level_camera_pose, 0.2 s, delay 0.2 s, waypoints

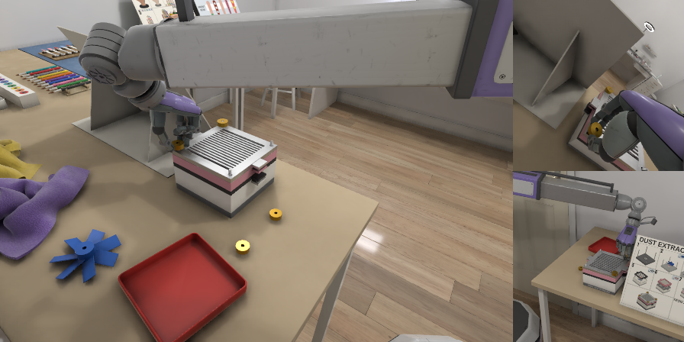R -148 337 561, 0 100 0, 59 0 80, 18, tips 15 30 121, 24 63 123, 6 63 123, -8 31 76, -18 31 68. Base. Camera 1216, 3 58 81, 100 -5 0
R463584390500600500559500580018t500500500i500500500m500500500r500500500l500500500 B500500500

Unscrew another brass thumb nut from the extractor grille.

R463584390500600500499500600003t502522492i498490498m500489495r500499495l502498493
